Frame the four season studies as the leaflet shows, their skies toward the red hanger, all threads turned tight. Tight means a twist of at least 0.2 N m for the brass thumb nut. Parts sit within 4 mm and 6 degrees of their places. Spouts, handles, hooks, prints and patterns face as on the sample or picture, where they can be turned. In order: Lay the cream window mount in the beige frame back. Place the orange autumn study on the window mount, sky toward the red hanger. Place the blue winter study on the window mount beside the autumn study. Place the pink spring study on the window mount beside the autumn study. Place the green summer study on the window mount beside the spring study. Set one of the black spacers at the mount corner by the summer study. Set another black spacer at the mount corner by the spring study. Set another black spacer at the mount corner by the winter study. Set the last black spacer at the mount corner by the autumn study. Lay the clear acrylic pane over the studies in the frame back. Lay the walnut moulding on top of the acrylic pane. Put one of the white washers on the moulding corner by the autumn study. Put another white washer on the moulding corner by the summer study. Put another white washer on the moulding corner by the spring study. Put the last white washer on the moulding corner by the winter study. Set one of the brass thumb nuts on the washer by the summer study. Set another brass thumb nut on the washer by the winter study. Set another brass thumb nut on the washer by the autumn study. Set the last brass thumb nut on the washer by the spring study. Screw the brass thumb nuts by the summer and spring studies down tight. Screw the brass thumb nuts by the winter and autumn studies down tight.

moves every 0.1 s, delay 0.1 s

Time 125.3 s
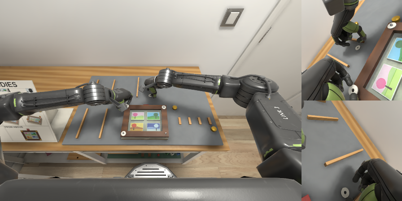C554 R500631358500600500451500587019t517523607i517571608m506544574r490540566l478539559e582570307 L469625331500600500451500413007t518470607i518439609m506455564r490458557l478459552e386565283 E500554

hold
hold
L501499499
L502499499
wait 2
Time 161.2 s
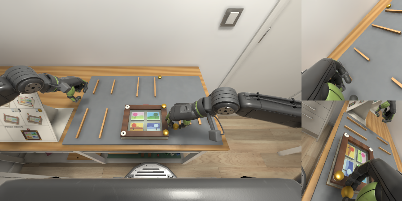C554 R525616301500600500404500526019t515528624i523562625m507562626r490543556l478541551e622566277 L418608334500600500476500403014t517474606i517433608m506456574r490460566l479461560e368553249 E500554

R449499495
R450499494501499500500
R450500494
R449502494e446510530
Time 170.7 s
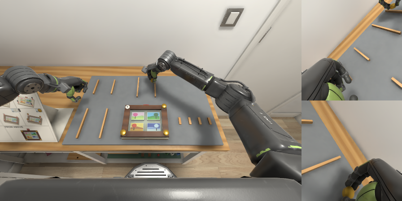C554 R502623378500600501451499587018t515528624i523561625m506562625r490540559l478540553e573580307 L418608334500600500476500403014t517474606i517433608m506456574r490460566l479461560e368553248 E500554

R471491455500485500500e500501500
R471492455500485500500r500501499l500501499e498499501
R471493455499486500500
R470494455499486501500
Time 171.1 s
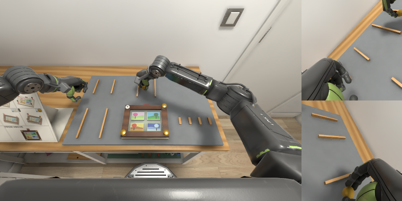C554 R489620359500600501433499574018t515528624i523561625m506562625r490541557l478541551e574580306 L418608334500600500476500403014t517474606i517433608m506456574r490460566l479461560e369553248 E500554

R471495456499485501500t500515496r500502499
R473497458500486500500
R475499461500487500500
R481502470499490500500
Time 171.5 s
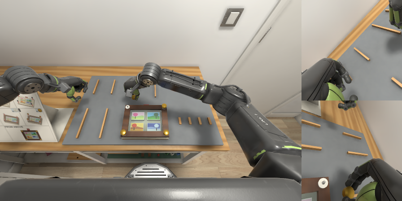C554 R477619340500600501419500559018t515528624i523561625m506562625r490543556l478542551e569582306 L418608334500600500476500403014t517474606i517433608m506456574r490460566l479461560e369553248 E500554

R488503480499493500500
R495502490
R499500496500499501500
hold
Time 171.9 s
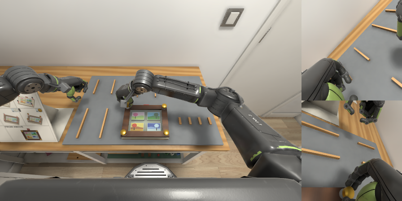C554 R471620331500600500413500550018t515528624i523561625m506562625r490543556l478542551e566584306 L418608334500600500476500403014t517474606i517433608m506456574r490460566l479461560e369553249 E500554

hold
R500498499502500500500
R500497498503500499500
R500497497503500499500
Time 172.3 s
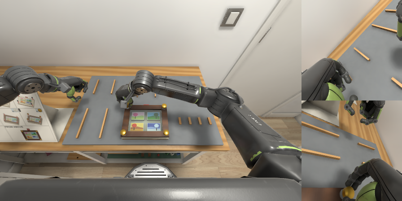C554 R470620331500600501413499549018t515528624i523561625m506562625r490543556l478542551e566584306 L418608334500600500476500403014t517474606i517433608m506456574r490460566l479461560e369553248 E500554

R500497497503500499500
hold
R501498499501500500500
hold
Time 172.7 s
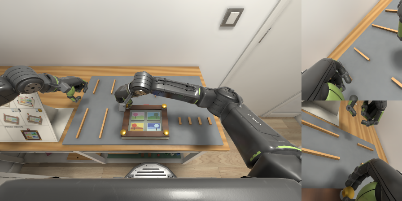C554 R470620331501600505413499549018t515528624i523561625m506562625r490543556l478542551e565584306 L418608334500600500476500403014t517474606i517433608m506456574r490460566l479461560e369553248 E500554

hold
R502500499
R502501499
R501502499
R501502499
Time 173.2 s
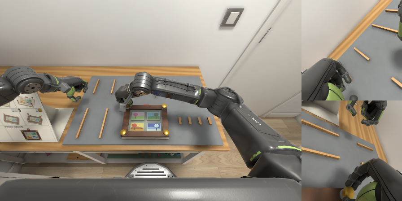C554 R470620331501600505413499549018t515528624i523561625m506562625r490543556l478542551e566584306 L418608334500600500476500403014t517474606i517433608m506456574r490460566l479461560e369553248 E500554

R501502499
R501503499
R501503499
R501503499500501500500
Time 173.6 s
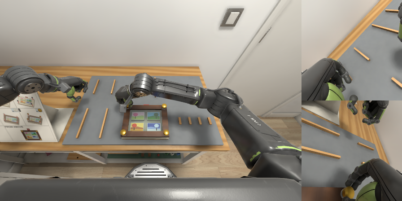C554 R470621331501600505413499549018t515528624i523561625m506562625r490543556l478542551e566585306 L418608334500600500476500403014t517474606i517433608m506456574r490460566l479461560e369553248 E500554

R501501499500508500500
R501500499500516500500
R501499499501519500500t500514496m500490496e490503499
R501499499501519500500
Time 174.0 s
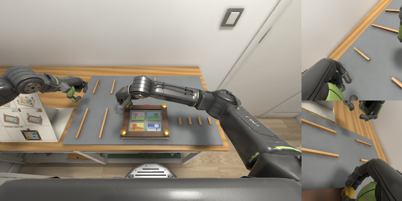C554 R470622331502600505419499559018t514529624i523562625m506563626r490543556l478542551e564586305 L418608334500600500476500403014t517474606i517433608m506456574r490460566l479461560e369553248 E500554

R501499499500520500500
R501499500500520500500
R501499500500520500500
R501499500500520500500t501510497i500496499m500492496
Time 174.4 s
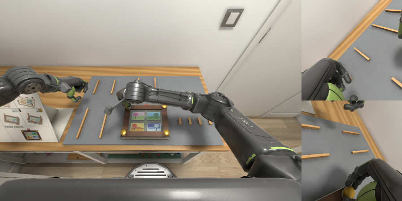C554 R470623331503600504440499580018t514529624i523561625m506563626r490543556l478542551e559589304 L419608334500600500476500403014t517474606i517433608m506456574r490460566l479461560e369553248 E500554

R501499500501520500500t500504499i500499500m500497499
R501497499501518499500t500499500i500501500m500501500
R502491499500511499500t500497500i499504500m500503500
R501484500500504500500t500495500i499505500m500504500e494491505
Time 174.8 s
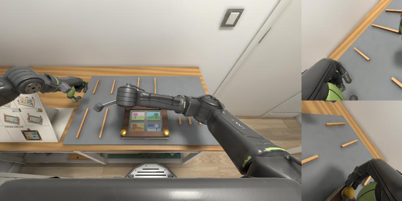C554 R470623331504600503465498594020t514528624i524562625m506564626r490543556l478542551e552591303 L419608334500600500476500403014t517474606i517433608m506456574r490460566l479461560e369553249 E500554

R501480499t500496500i500504500
R501481498t501499500i500503500m500503500r500498504l501498502
R501488499l500499503
R500495499i500501500r500498507l501498506
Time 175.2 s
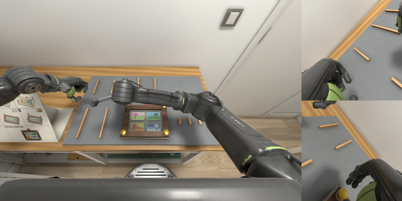C554 R470616331504600503469498595029t514524624i523567625m506568626r490543556l478541551e551587305 L419608334500600500476500403014t517474606i517433608m506456574r490460566l479461560e369553249 E500554

Ri500501500r500500504l500499504
Rr500500502
Rr500500502l500500502 B499500500
B491503500
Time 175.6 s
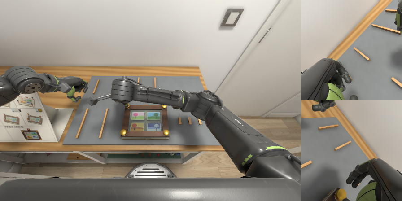C554 R470615331505600503469499595029t515525624i523568625m506569626r490541562l478539557e551587305 L419608334500600500476500403014t517474606i517433608m506456574r490460566l479461560e369553249 E500554

B476508500
Rr500500502l501500501 B463512499
Rl501500501 B457514499
B461513500
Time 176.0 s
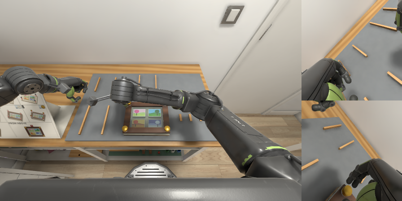C555 R470615330504600503469499595029t515525624i523568625m506569626r490541564l478539558e549587302 L418608332500600499476499403014t517474606i517433608m506456574r490460566l479461560e368552245 E500554

Rr500499501l500500501 B474509500
hold
hold
hold
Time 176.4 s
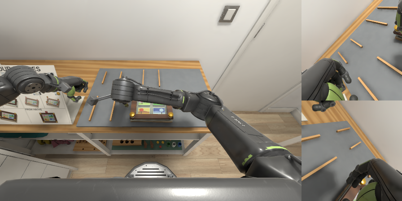C554 R471614333505600504468498595029t515525624i523568625m506569626r490540566l479539559e552587309 L419608336500600501476501403014t517474606i517433608m506456574r490460566l479461560e370553253 E500554

hold
hold
hold
hold
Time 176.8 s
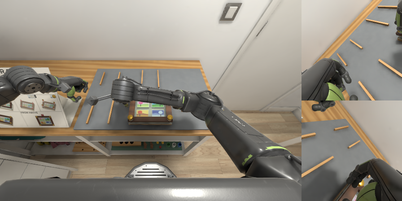C555 R470615331504600503469499595029t515525624i523568625m506569626r490540566l479539560e550587304 L418608333500600500476500403014t517474606i517433608m506456574r490460566l479461560e368553247 E500554

hold
hold
hold
hold
